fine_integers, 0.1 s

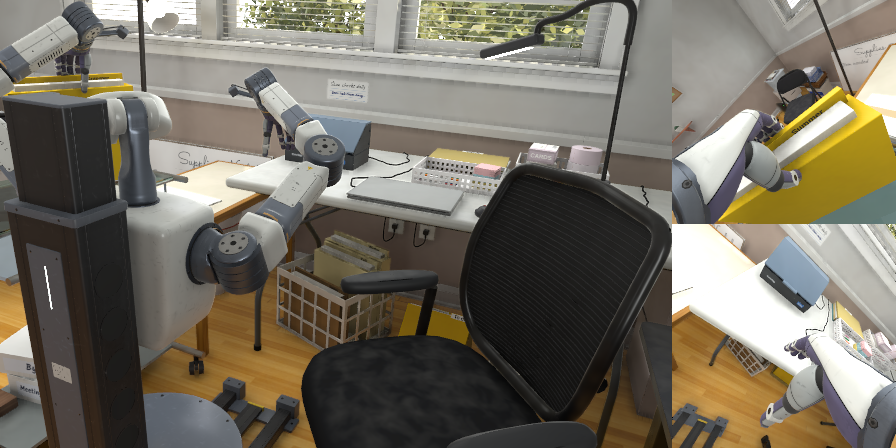R 621 13 874, 0 0 -100, 100 0 0, 96, tips 15 -12 123, 21 106 124, 4 106 125, -13 107 122, -28 104 102. L 372 493 1039, 12 23 -97, -44 -86 -26, 55, tips 16 -12 125, 21 -82 126, 4 -82 126, -12 -82 122, -27 -89 109. Base. Camera -710 -743 1221, 87 36 -35, 40 -92 5
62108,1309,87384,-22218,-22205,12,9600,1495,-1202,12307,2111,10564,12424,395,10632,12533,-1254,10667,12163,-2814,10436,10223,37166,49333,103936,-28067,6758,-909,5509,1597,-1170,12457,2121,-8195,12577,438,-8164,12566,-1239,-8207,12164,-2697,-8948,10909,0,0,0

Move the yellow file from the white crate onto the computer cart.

62080,1260,87413,-22219,-22204,5,9600,1492,-1200,12307,2113,10562,12425,393,10631,12533,-1256,10666,12164,-2815,10434,10224,37070,49429,103147,-28013,6765,-853,4062,1601,-3387,12144,2060,-7202,12483,458,-7643,12428,-1258,-7874,12090,-2693,-8940,10919,4,1,0
